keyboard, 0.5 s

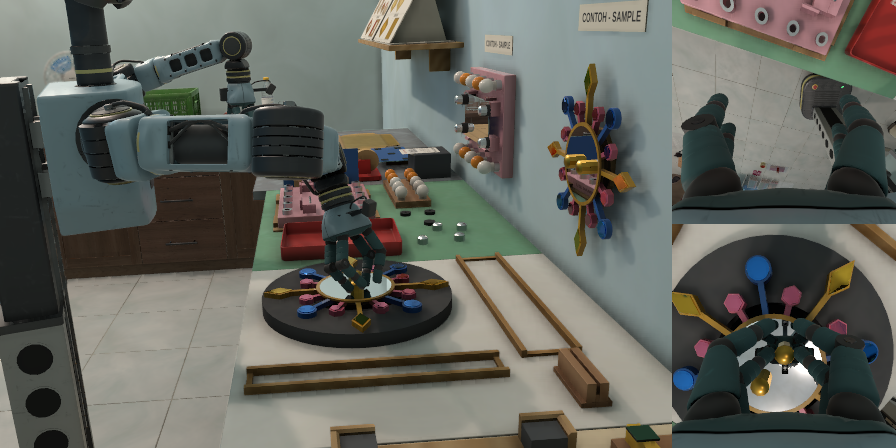R 27 427 1067, 27 91 -32, -78 1 -63, 17, tips 19 -16 130, 19 17 130, -19 18 131, -19 -18 131. L -243 261 1649, 0 100 0, 34 0 -94, 112, tips 19 66 131, 19 -66 131, -19 -66 131, -19 66 131. Base. Camera 488, -1 29 96, 100 4 0

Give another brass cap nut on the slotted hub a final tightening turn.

R> a10 s1 e38 thumb 0 -6 2 index 0 7 3 middle 0 11 4 ring 0 -8 3
